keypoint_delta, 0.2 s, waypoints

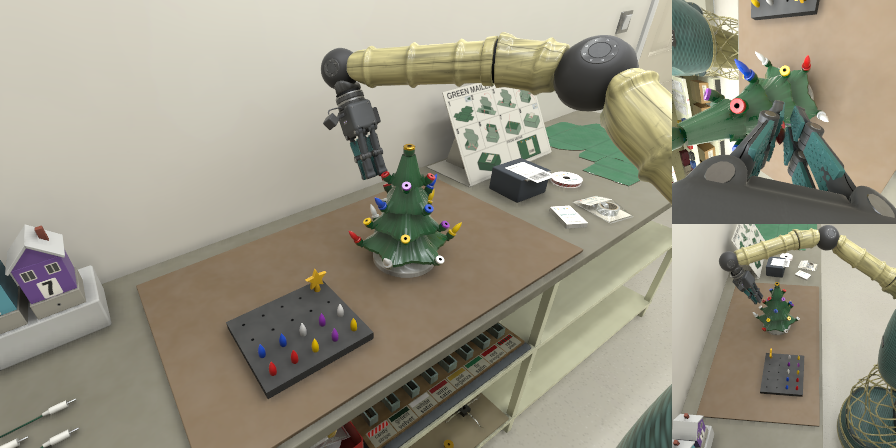R 63 393 829, 27 86 -42, -33 50 80, 11. Base. Camera 1466, -3 54 84, 100 5 0

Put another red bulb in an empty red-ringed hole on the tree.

R506503499496506510503495491 B500500500
